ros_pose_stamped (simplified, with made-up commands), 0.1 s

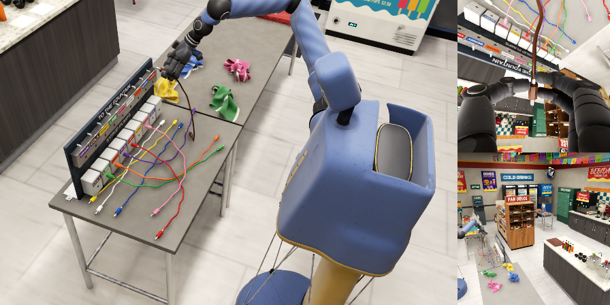R 773 -263 515, 51 24 -82, -43 90 0, 8, tips 0 -17 158, 15 11 160, -15 16 161. Base. Camera 151 1082 1547, 16 -69 -71, -95 -30 8
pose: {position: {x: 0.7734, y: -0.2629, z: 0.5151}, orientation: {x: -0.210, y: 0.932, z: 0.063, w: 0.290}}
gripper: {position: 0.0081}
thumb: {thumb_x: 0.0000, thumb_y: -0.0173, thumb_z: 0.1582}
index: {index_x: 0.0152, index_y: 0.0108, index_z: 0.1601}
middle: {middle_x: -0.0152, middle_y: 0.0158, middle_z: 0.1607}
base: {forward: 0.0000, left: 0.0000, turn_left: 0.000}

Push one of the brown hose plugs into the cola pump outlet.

pose: {position: {x: 0.7892, y: -0.2112, z: 0.4779}, orientation: {x: -0.171, y: 0.948, z: 0.046, w: 0.265}}
gripper: {position: 0.0000}
thumb: {thumb_x: 0.0000, thumb_y: 0.0077, thumb_z: 0.1412}
index: {index_x: 0.0152, index_y: -0.0102, index_z: 0.1471}
middle: {middle_x: -0.0152, middle_y: -0.0072, middle_z: 0.1477}
base: {forward: 0.0000, left: 0.0000, turn_left: -0.001}
